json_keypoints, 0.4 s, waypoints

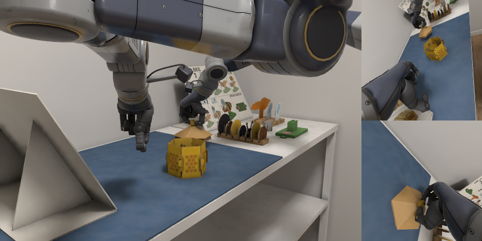R 694 -107 85, 4 -20 -98, 98 17 0, 6, tips 18 31 107, 19 60 108, 6 43 68, -9 40 61, -21 39 55. L 433 238 128, 0 0 -100, -82 57 0, 34, tips 15 -13 110, 15 -81 111, 6 -44 74, -10 -40 66, -21 -39 60. Base. Camera -196 596 340, 79 -58 -21, -59 -81 0
{"right": {"points": [689.1, -82.2, 202.6, 680.9, -109.0, 85.1, 706.8, -104.4, 85.2], "thumb": [18.0, 30.6, 106.5], "index": [19.1, 60.3, 108.2], "middle": [6.2, 43.3, 68.2], "ring": [-9.5, 40.1, 60.7], "little": [-20.6, 39.3, 54.8]}, "left": {"points": [433.2, 237.8, 248.3, 411.2, 253.6, 128.3, 455.6, 222.4, 128.3], "thumb": [14.9, -12.9, 110.0], "index": [15.2, -80.6, 111.2], "middle": [6.3, -43.7, 73.8], "ring": [-9.7, -40.3, 66.2], "little": [-21.1, -39.1, 59.5]}, "base": [0.0, 0.0, 0.000]}

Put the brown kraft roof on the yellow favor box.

{"right": {"points": [623.1, -22.8, 256.3, 618.7, -49.2, 138.9, 638.1, -44.3, 138.8], "thumb": [18.1, 35.8, 103.0], "index": [20.3, 50.2, 103.3], "middle": [6.2, 43.4, 64.3], "ring": [-9.5, 41.0, 56.7], "little": [-20.9, 40.4, 52.1]}, "left": {"points": [432.2, 238.6, 248.5, 410.2, 254.4, 128.4, 454.8, 223.1, 128.5], "thumb": [15.1, -12.6, 110.6], "index": [15.2, -80.7, 111.1], "middle": [6.8, -43.7, 74.0], "ring": [-9.8, -40.0, 65.3], "little": [-20.4, -39.0, 59.4]}, "base": [0.1, 0.0, 0.000]}
